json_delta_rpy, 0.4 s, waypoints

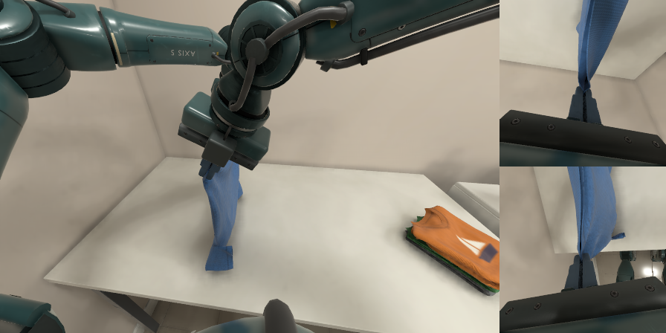R 342 118 1185, 20 48 -86, 6 -88 -48, 3. L 617 130 1181, 48 15 -86, -5 99 14, 3. Base. Head 8 35. Camera 117 12 1360, 81 11 -57, 14 -99 0

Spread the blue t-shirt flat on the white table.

{"right": {"position": {"x": 0.6, "y": -26.7, "z": -21.6}, "rotation": {"roll": -2.0, "pitch": 1.5, "yaw": 0.0}}, "left": {"position": {"x": 1.4, "y": -27.0, "z": -21.5}, "rotation": {"roll": -1.5, "pitch": 1.3, "yaw": -0.3}, "grip": 0.03}, "base": {"forward": 0.0, "left": -0.1, "turn_left": 0.0}}
